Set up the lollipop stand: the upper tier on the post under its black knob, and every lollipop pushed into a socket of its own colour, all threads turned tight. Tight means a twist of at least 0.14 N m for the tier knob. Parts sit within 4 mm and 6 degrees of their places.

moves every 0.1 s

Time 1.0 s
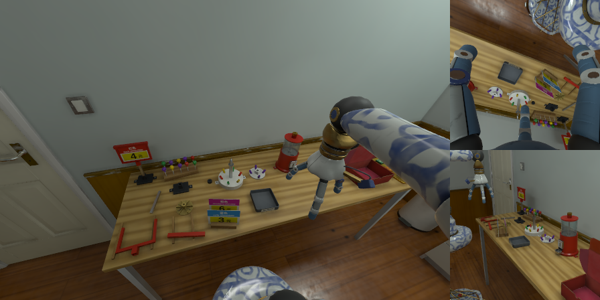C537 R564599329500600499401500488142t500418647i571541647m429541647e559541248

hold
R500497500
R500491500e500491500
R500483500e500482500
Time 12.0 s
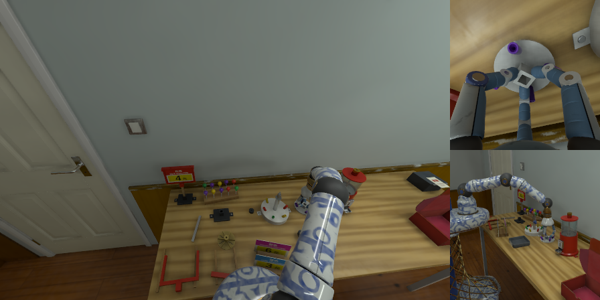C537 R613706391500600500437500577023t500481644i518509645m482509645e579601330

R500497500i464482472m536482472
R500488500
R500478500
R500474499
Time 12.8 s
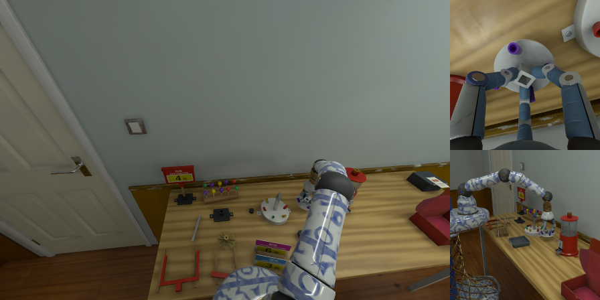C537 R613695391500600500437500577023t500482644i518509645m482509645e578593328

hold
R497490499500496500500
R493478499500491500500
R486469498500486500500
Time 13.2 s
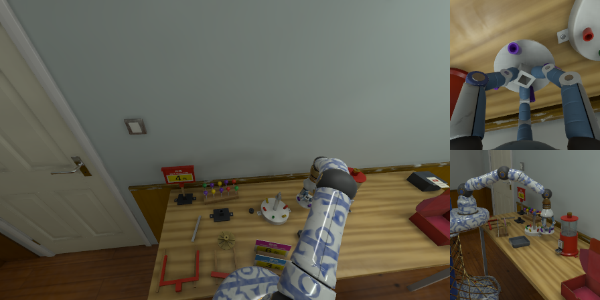C537 R611689391500600500430500571023t500482644i518509645m482509645e577589327

R479464497500483500500
R474463497499482500500
R471463497499482500500
R470465496500482500500
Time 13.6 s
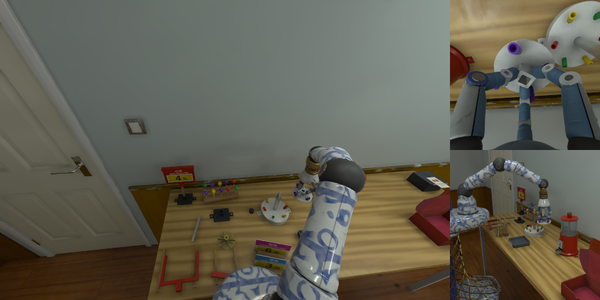C537 R600673390501600501413500549023t500482644i518509645m482509645e572575322

R468466496500482501500t500525485i463483472m537483472
R467467496499482501500
R466469497499482500500
R465473496499482500500
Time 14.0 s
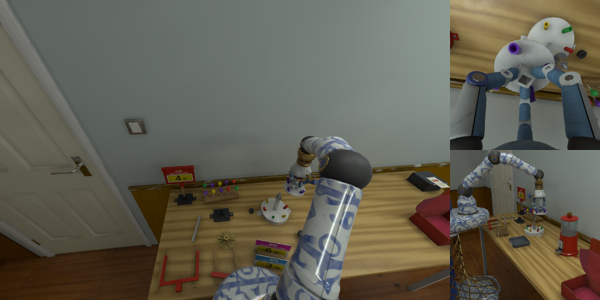C537 R585659388500600501403500524023t500482644i517510645m482510645e565564316

R464479495499482500500
R463491496500482500500
R464503497500483501500
R476511498499486501500
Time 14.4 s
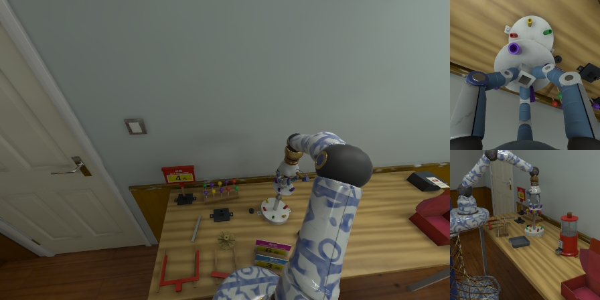C537 R570656387500600501400500497023t500482644i517510645m482510645e560558312

R488513499500490500500
R496509500
hold
hold
hold
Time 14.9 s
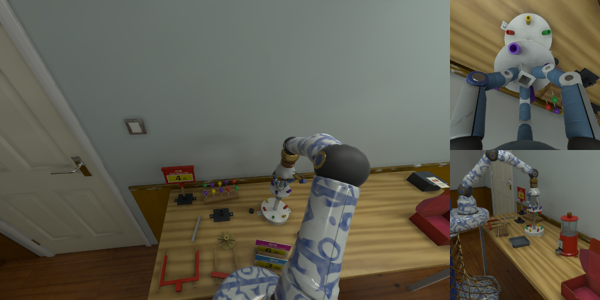C537 R568660386500600501400500491023t500482644i517510645m482510645e559558313

R499501496499500501500t500524486i463483471m537483471
R498504492
R499508493
R499511496
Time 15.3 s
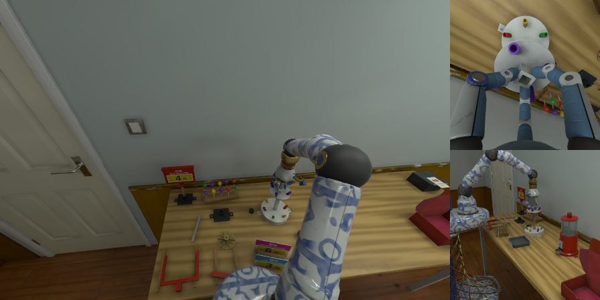C537 R568662384499600500400499491023t500482644i517510645m482510645e560558313

R500511499
R500510500
R500508500
R500506500
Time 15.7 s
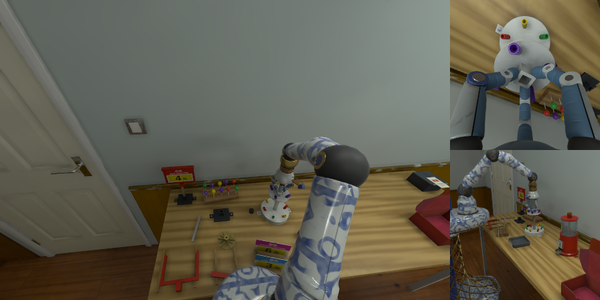C537 R567666384499600500400499491023t500482644i517510645m483510645e560559314

hold
R501504500
Rt500523487i462482470m538482470
hold
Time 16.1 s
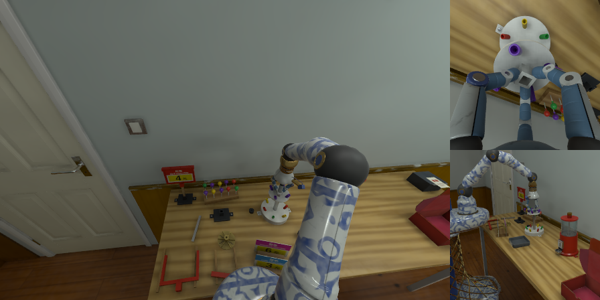C537 R567666384499600501400499491022t500483643i517511645m483511645e560560315

R501503500
R501500500
R502497500
hold
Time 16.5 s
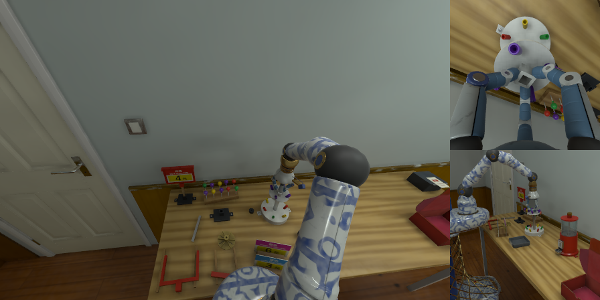C537 R568665384499600500400499491023t500482644i517510645m483510645e560559314

R501500500
R501503500
R501504500
R500503499t500522487i462482469
